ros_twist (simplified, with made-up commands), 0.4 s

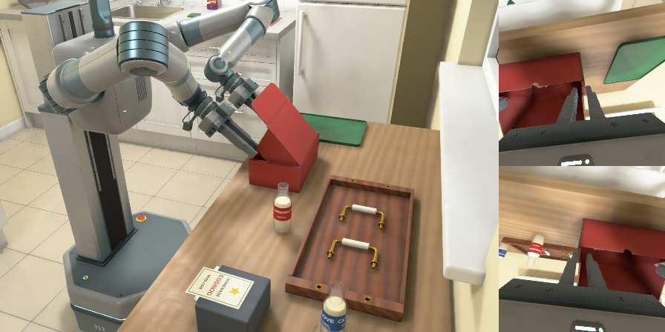R 588 -106 112, 79 -1 -61, 1 100 -1, 22. L 589 110 113, 79 1 -61, 0 100 1, 22. Base. Camera 966 -1162 714, -30 81 -50, 94 34 -1

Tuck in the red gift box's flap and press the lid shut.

right_twist: {linear: {x: -0.061, y: -0.065, z: 0.080}, angular: {x: -0.28, y: 0.32, z: 0.28}}
right_gripper: {position: 0.022}
left_twist: {linear: {x: -0.028, y: 0.075, z: 0.107}, angular: {x: -0.34, y: 0.53, z: 0.02}}
left_gripper: {position: 0.015}
cmd_vel: {linear: {x: 0.000, y: 0.000}, angular: {z: 0.000}}
